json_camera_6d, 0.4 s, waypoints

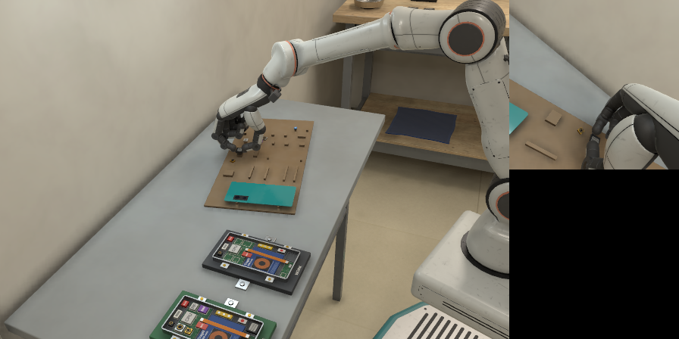R -42 -49 1270, 3 86 50, -97 -9 22, 3, tips 24 48 154, 25 84 157, 9 62 99, -14 57 88, -30 56 80. Base. Camera 706, -5 -82 -57
{"arm": {"position": [-0.042, -0.049, 1.270], "rotation": [-0.234, 0.495, -0.837, -0.972, -0.093, 0.216], "gripper": 0.003, "thumb": [0.024, 0.048, 0.154], "index": [0.025, 0.084, 0.157], "middle": [0.009, 0.062, 0.099], "ring": [-0.014, 0.057, 0.088], "little": [-0.030, 0.056, 0.080]}, "base": [0.000, 0.000, 0.000]}

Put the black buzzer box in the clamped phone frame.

{"arm": {"position": [-0.023, -0.031, 1.196], "rotation": [-0.231, 0.493, -0.839, -0.972, -0.086, 0.218], "gripper": 0.000, "thumb": [0.024, 0.052, 0.153], "index": [0.025, 0.081, 0.155], "middle": [0.009, 0.062, 0.097], "ring": [-0.014, 0.058, 0.087], "little": [-0.030, 0.057, 0.079]}, "base": [0.000, 0.000, 0.000]}
